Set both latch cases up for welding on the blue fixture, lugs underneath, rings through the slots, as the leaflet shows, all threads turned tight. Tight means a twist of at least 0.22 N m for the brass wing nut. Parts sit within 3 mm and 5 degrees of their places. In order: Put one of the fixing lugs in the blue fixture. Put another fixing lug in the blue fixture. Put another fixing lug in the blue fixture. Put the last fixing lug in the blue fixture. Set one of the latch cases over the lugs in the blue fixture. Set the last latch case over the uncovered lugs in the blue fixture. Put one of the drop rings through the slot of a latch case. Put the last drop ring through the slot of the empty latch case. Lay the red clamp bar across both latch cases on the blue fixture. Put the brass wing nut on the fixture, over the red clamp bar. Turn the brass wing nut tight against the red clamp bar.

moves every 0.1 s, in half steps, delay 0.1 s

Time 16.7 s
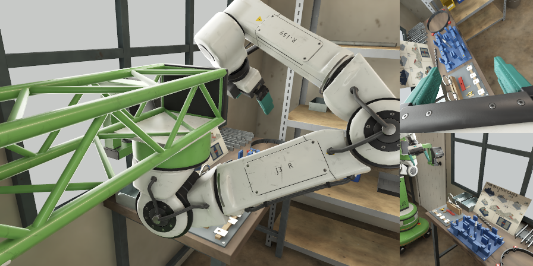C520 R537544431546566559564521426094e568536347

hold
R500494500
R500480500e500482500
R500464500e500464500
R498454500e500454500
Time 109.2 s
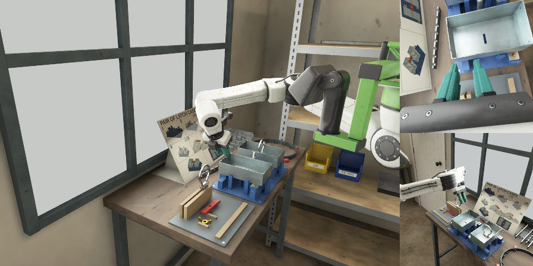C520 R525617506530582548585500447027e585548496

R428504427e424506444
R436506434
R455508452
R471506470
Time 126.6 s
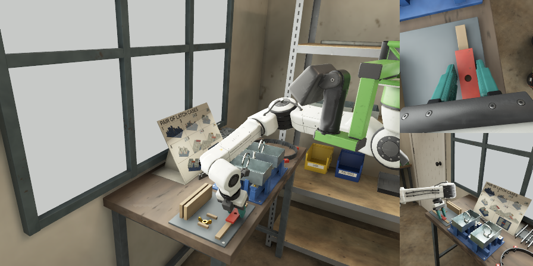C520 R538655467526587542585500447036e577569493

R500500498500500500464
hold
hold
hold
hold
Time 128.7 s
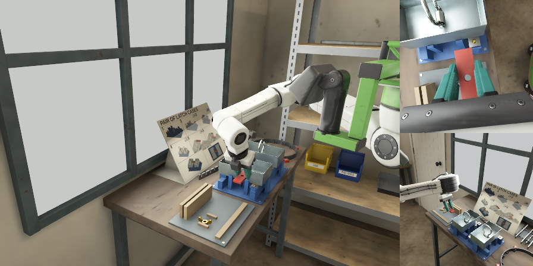C520 R546626488526587542585500447030e597547502

R530450582
R533470591
R536486597
R538496601
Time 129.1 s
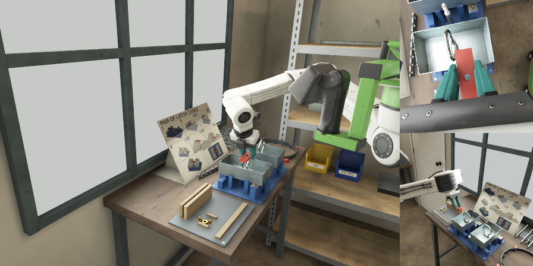C520 R553614508527587542585499447030e615539505

R538498603
R540498604
R538500601
R533512589
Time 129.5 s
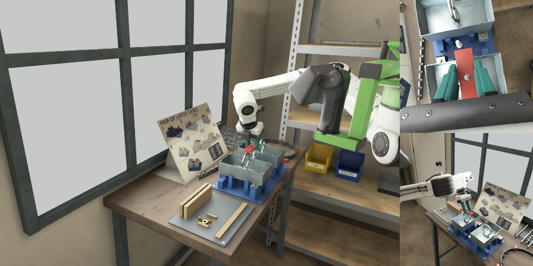C520 R560614527527587542585499447030e623539506

R528524570
R519538545
R509544523
R503536508
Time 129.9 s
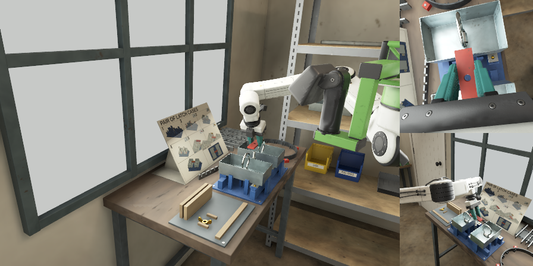C520 R566619542527587542585499447030e628543507

R500522500
R500510498500502500500
hold
hold
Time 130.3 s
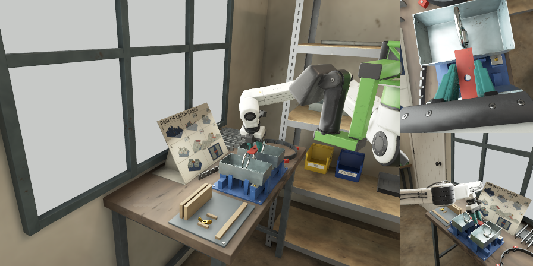C520 R567625544527587542585499447030e628547508

hold
hold
hold
R500496500
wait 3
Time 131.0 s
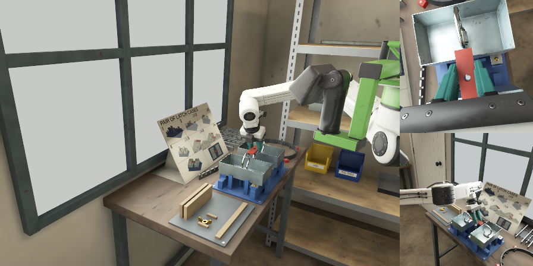C520 R567625544527587542584499446030e628547508

R500500498
R500502498500498500500
R500504498
R500506498
R500510498
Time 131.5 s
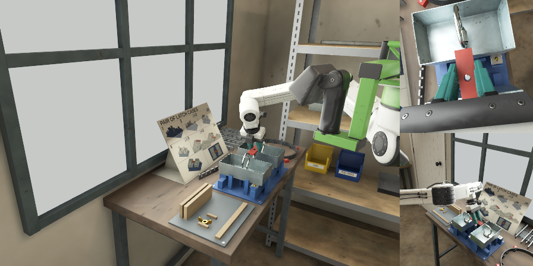C520 R567626543527587542585499447030e628547508

R500514500
R500514500
R500514500
R500510498
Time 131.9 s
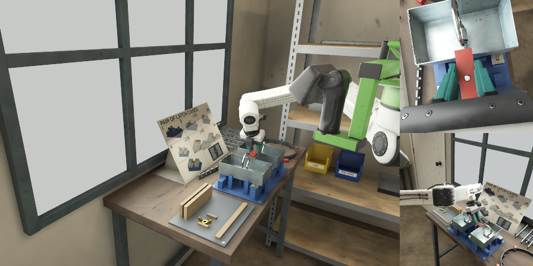C520 R567629543527587542585499447030e628549509

R500506498
R500502500
hold
hold
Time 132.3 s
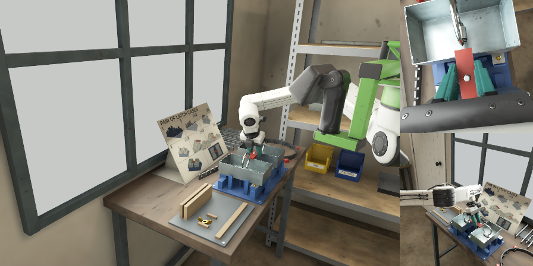C520 R567631543527587542585499447030e627550509

hold
R500500500500498500510
hold
R500500498500500500500
hold
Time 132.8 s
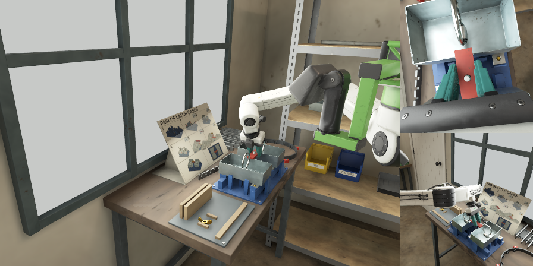C520 R567631543527587542585499448030e627550509

hold
hold
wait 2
R500488500
R498476498
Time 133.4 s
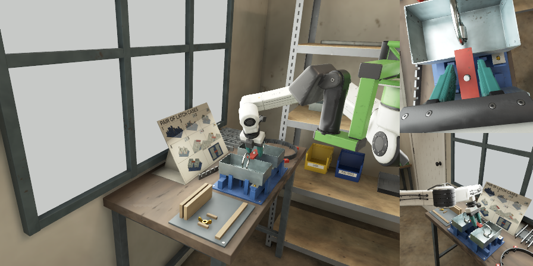C520 R567631543527587542585499448040e627550509

R491462489498496500500
R483454474496490498500
R468454450494480497500
R452462430492474497500
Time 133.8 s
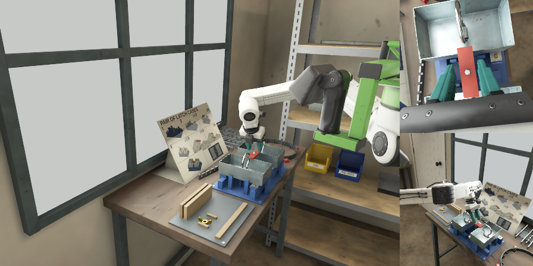C520 R565624541526587542587498451040e627546508

R443468419490470497500
R442474414488466497500
R445482419486464496500
R451490425486464496497
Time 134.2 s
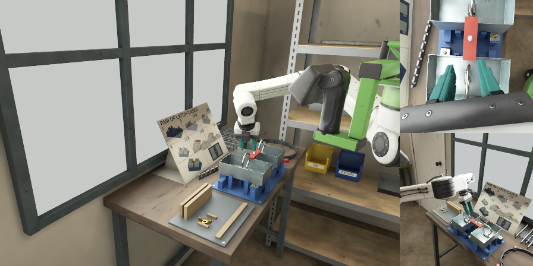C520 R554617524518589541596494471040e622541506

R454496430488464497500
R454500432488464497495
R456500434488464497500
R456500432486464496495
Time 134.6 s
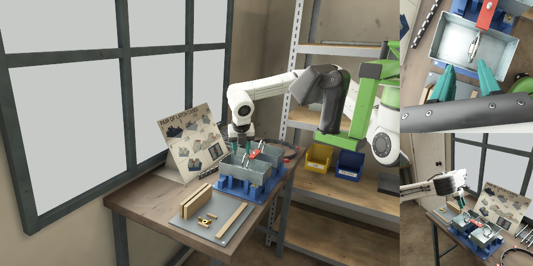C520 R543615509511592537599489498037e615541505

R456500432486464496500
R456502432488464497500
R456502432488464497500e461520493
R456500432486464496497
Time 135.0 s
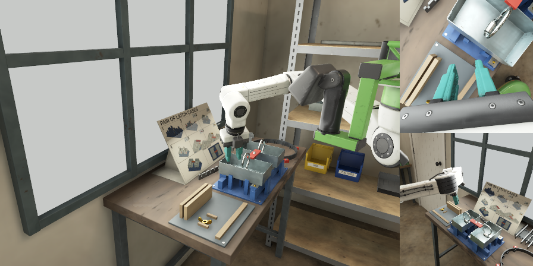C520 R533616493504595529595487529032e605544504

R456500432486464496500
R456500430488464497500
R456502432488464497500
R458504434488464497497
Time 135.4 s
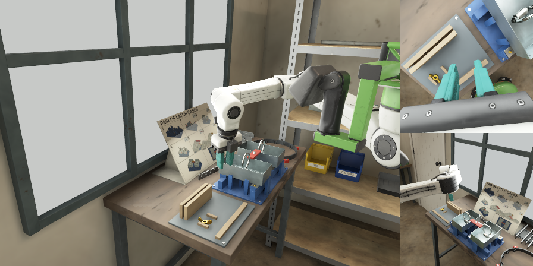C520 R524616480500598522585488552029e598547502

R463520439488466497500
R468540448488466497500
R473560458488468497500
R478574463490470499500
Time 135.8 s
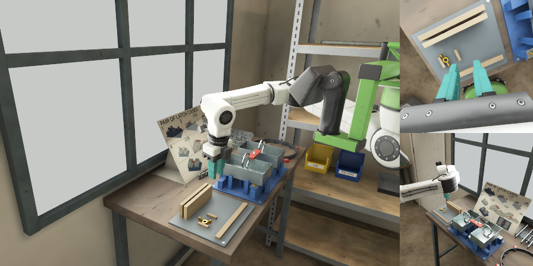C520 R516620467499599513568491572026e589552499

R480580463490472499500
R480582465490472497500
R480578467490472497500
R484572470490474499500
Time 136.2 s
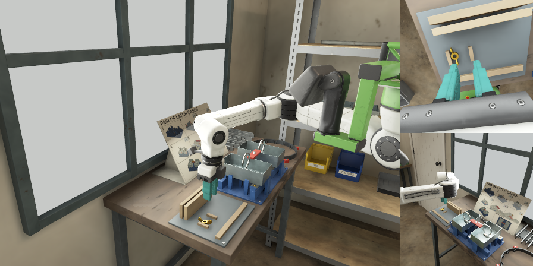C520 R511637459499600506551496586026e583564497

R489554476494480499500
R492536485496488500500
R495516493498494500500
hold
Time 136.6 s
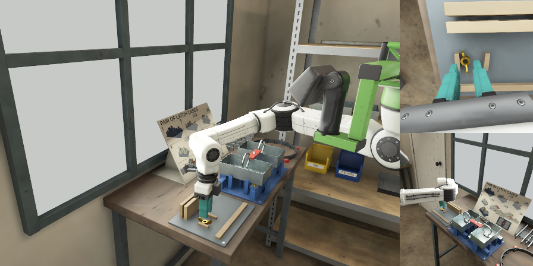C520 R509650454500600500537500593026e578573494

hold
hold
R500502498
R500506498
R502512500
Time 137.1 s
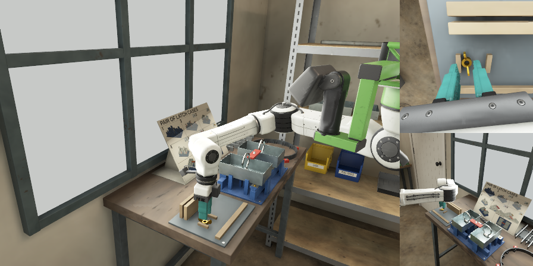C520 R508650454500600500537500593026e578573494

R502516500
R502518500
R502518500
R500514500
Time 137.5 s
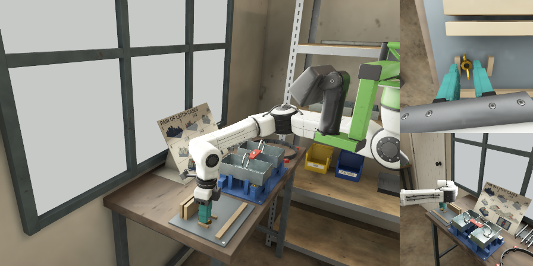C520 R509654454500600500537500593026e578575494

R500510498
hold
hold
R500498500500500500474
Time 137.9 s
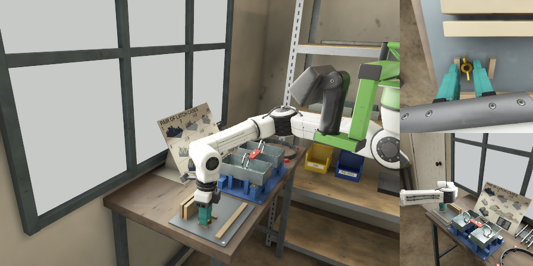C520 R509656454500600500537500593026e578576493

hold
hold
hold
hold
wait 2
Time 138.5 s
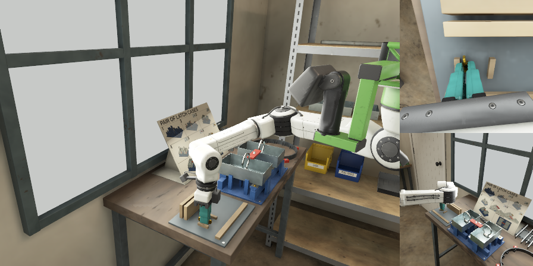C520 R509656454500600500537500593004e578576493

hold
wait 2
R505488507500496500500
R510472515500492500500
R517448526500486500500
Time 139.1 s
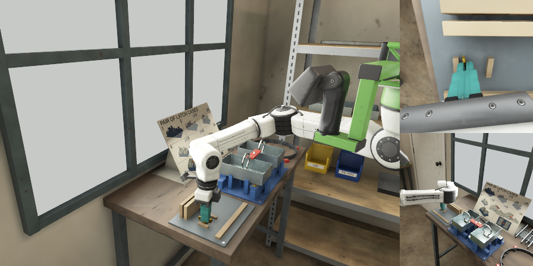C520 R509654455500600500535500594003e579576494

R524428537500478500500
R529414544500474500500
R531410546500472500500
R531408546500472500500
